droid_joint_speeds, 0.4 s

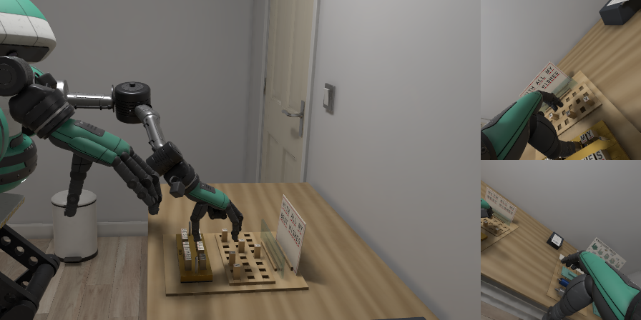R joints -36 68 81 120 88 -86 9, 373 -464 316, 10 2 -100, 100 1 10, 96, tips 15 -12 123, 21 106 124, 4 106 125, -13 107 122, -28 104 102. L joints 99 5 -104 84 51 -82 88, 551 -66 98, 6 15 -99, -99 -8 -7, 72, tips 15 -6 124, 24 -92 125, 6 -94 125, -10 -40 66, -21 -39 60. Torso joints 240. Base. Camera 470 -1180 579, 11 96 -26, 99 -11 4

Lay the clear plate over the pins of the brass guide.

[-0.10, -0.06, -0.59, 0.14, -0.36, 1.12, 0.17, 0.00, 0.000, 0.000, 0.000, 0.000, 0.000, 0.000, 0.000, 0.000, 0.000, 0.000, 0.000, 0.000, 0.000, 0.000, 0.000, -0.06, 0.15, 0.02, -0.51, -0.01, 0.59, -0.36, 0.63, 0.001, -0.041, 0.000, 0.000, 0.041, 0.000, 0.000, 0.040, 0.000, 0.000, 0.000, 0.000, 0.000, 0.000, 0.000, -0.002, 0.000, 0.000, 0.000]
